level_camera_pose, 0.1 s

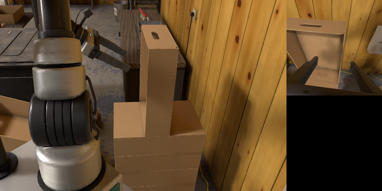R -58 407 876, 81 54 21, 18 11 -98, 98. Camera 1426, 1 54 84, 100 -3 0
R486602469581554521518511402098

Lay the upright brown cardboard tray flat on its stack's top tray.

R485619466580555525523510403095
